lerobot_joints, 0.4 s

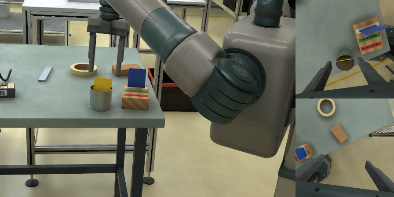R joints -25 130 26 94 126 -83 20, 550 -470 260, 0 0 -100, 0 -100 0, 128. L joints 119 -13 -120 72 -50 81 -5, 563 -126 121, -6 21 -98, -96 -27 0, 80. Torso joints 630. Camera -125 1067 634, 37 -84 -40, -90 -43 8
{"right_j1.pos": -25.1, "right_j2.pos": 130.5, "right_j3.pos": 25.8, "right_j4.pos": 94.0, "right_j5.pos": 125.7, "right_j6.pos": -82.8, "right_j7.pos": 19.8, "right_grip.pos": 100, "left_j1.pos": 118.9, "left_j2.pos": -13.1, "left_j3.pos": -120.2, "left_j4.pos": 72.3, "left_j5.pos": -50.1, "left_j6.pos": 80.8, "left_j7.pos": -5.0, "left_grip.pos": 62, "t1.pos": 630.5}

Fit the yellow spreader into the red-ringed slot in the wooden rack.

{"right_j1.pos": -25.1, "right_j2.pos": 130.5, "right_j3.pos": 25.8, "right_j4.pos": 94.0, "right_j5.pos": 125.8, "right_j6.pos": -82.8, "right_j7.pos": 19.8, "right_grip.pos": 100, "left_j1.pos": 118.5, "left_j2.pos": -12.8, "left_j3.pos": -120.4, "left_j4.pos": 73.1, "left_j5.pos": -50.4, "left_j6.pos": 80.1, "left_j7.pos": -4.6, "left_grip.pos": 62, "t1.pos": 630.4}
